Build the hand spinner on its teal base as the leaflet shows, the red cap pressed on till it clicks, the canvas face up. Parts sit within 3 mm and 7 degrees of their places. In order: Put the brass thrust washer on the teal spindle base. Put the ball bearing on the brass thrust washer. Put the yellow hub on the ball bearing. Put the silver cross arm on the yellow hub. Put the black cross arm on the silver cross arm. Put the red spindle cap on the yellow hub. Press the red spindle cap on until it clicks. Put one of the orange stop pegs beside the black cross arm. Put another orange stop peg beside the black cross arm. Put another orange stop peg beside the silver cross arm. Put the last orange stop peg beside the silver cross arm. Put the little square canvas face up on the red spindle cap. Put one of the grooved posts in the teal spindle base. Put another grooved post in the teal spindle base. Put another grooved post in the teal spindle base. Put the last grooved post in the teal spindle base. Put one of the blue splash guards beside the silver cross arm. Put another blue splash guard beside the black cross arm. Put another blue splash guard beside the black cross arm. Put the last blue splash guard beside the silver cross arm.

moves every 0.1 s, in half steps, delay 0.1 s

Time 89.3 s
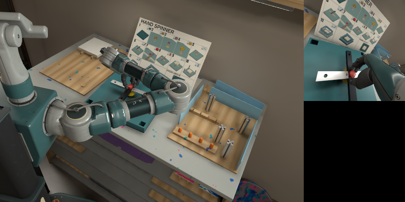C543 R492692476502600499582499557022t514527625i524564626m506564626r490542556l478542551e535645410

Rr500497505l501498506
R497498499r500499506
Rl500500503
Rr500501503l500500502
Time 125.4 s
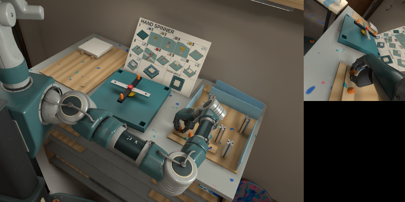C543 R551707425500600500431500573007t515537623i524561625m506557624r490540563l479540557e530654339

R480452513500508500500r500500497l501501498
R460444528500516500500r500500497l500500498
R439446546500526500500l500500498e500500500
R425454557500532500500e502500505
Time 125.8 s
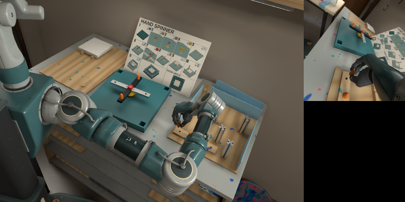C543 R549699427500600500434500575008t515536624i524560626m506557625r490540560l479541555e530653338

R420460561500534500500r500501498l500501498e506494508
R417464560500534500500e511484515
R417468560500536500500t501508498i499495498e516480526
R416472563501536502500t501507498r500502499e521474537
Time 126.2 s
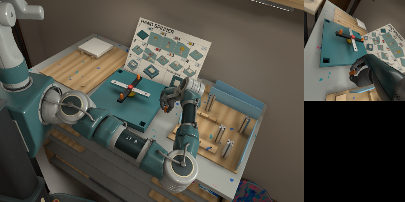C543 R532689440501600499456501590008t515536624i524560626m506557625r490540557l479541552e531651340

R414476564501536502500e525470546
R414478564501538502500
R414480564500538500500r499501499
R414482562500538500500t501508497i499494498
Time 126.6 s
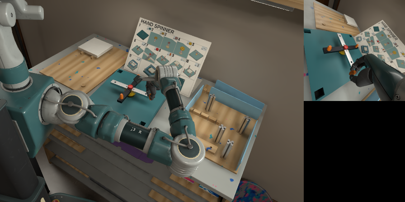C543 R514684453500600499481501598007t515536624i524560625m506557625r490542557l479541552e537644351

R414484562501536502500t501509497m500497498
R414488562501536502500i498493498l500500499
R414490564501538502500t501509497e500432633
R412494563502538499500
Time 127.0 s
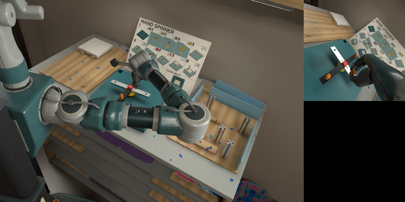C543 R497681467500600499507501600007t515537624i524560625m506557624r490543556l478542551e541632373

R414498562502538499500
R418510558501536502500
R427520552501532502500
R446526537500522500500e459486590
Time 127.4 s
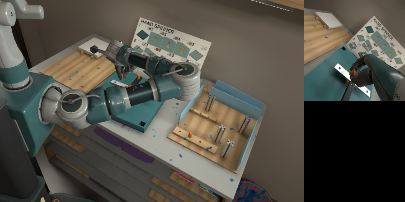C543 R480682480500600499533501594007t515537624i523560625m506557624r490543556l478542551e536620404

R470528517500512500500e477494547
R491520504e492504517
hold
hold
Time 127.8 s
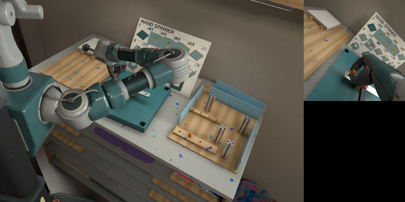C543 R473687485500600499543501590007t515537624i523560625m506557624r490543556l478542551e530618417

hold
hold
R498502496502500499500
R499506494504500500500
R499508494507500501500
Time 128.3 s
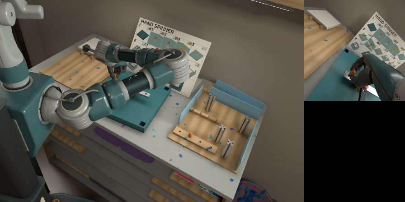C543 R473687485500600499543501590007t515537624i523560625m506557624r490543556l478542551e530619417

R499508494507500501500
R499510494506500499500
R498510496
R499512498
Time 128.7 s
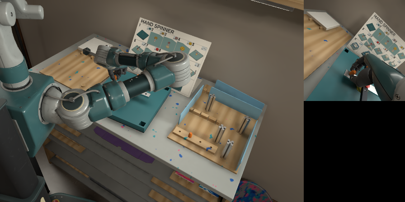C543 R473689484499600504543497590007t515537624i523560625m506557624r490543556l478542551e531621416

R497512499
R497512499
R497508499
R499506498
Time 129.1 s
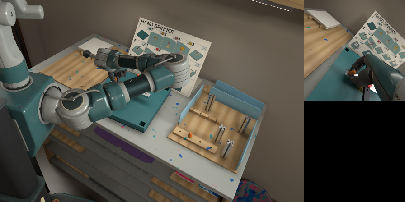C543 R473692484499600504543496590007t515537624i523560625m506557624r490543556l478542551e531622417

Ri499492497m501498499
hold
hold
Rt501505499i499496499m500499500
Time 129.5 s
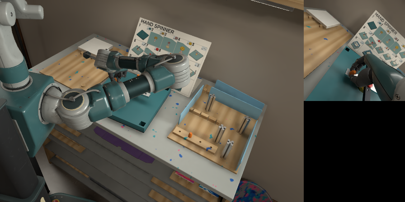C543 R473693484499600505543496590007t514537624i524560625m506557624r490543556l478542551e531622417

Rt500501500i499500500m499500500
Rt500499500i500501500m499501500
R497498499t500499500i500502500m500502500
Rt500498500i500502500m500502500
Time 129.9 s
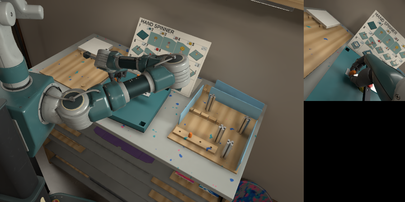C543 R473693484499600504543496590009t514536624i524561625m506558625r490543556l478542551e531622417

Rt500497500i500503500m500503500
Rt500493500i500506500m500507500r500498502l500499501
Rt501494500i500504500r500498506l501498505
Rt501495500m500505501r500500505l500499504
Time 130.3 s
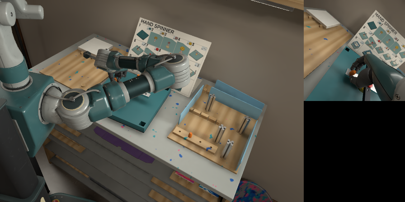C543 R473693484499600504543496590016t514532624i524565625m506562624r490542556l478541551e531622417

Rr500499504l501499506
Rr500500502
R497498497r500500502l501499504
R497492497r500500502l500500502
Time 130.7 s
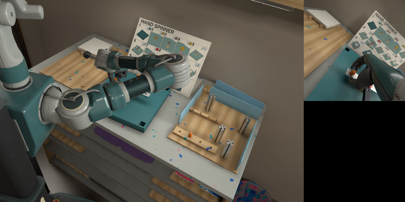C543 R473693484499600504543496590025t515527624i524567625m506567625r490540562l479539557e531622417

R497480499r500500502
R499468498r500500502
R504454494500498500500r500500502
R518452481500490500500e518484451
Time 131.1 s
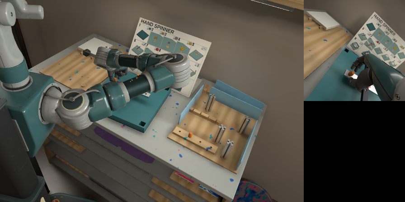C543 R473689484499600505543496590025t515527624i524567625m506567625r490541564l478539559e531621416

R541458464500478500500
R563470450500470500500
R575480443499466498500
R576488440499464498500
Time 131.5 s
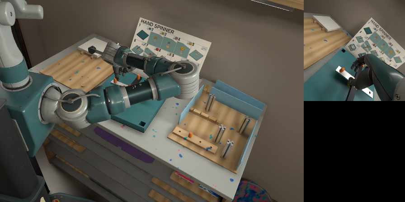C543 R481681478498600504530497595025t515527624i524567625m506567625r490541566l478539559e538621398

R576496440499462498500
R576498440499462498500
R577500442499462498500
R577502442499462498500
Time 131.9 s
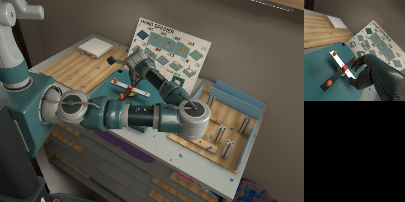C543 R498679466498600503504497600025t515527624i524567625m506567625r490541566l478539559e541634368

R576506440499462498500e474556415
R576508440499462498500e473554429
R576510440499462498500
R578512439497462497500
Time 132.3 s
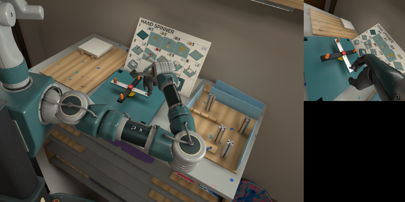C543 R515680453498600502477497597025t515527624i524567625m506567625r490541566l478539559e536646350

R576512440497462497500
R577514442499462498500e487522481
R577516442499462498500
R576518440498462496500
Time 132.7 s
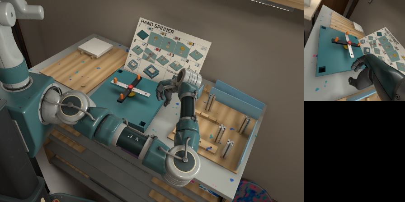C543 R529683443498600501455498589025t515527624i524567625m506567625r490541566l478539559e532651342

R575520441498462496500
R575524441498462496500
R577528442498462496500e509494516
R573534446499464498500e511492521
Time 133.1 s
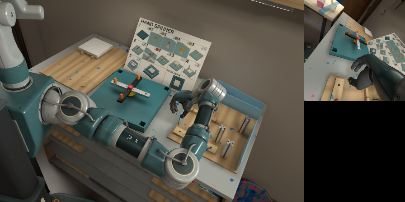C543 R546687430499600501433498574025t515527624i524567625m506567625r490541566l478539559e532651342

R564542452499468498500e512488523
R547544464498476496500
R523538479
R506526493
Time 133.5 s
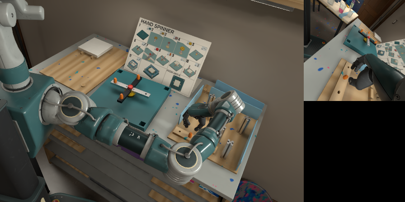C543 R562696419499600501416499554025t515527624i524567625m506567625r490541566l478539559e534650345

R499512498499498498500
hold
hold
R495506502
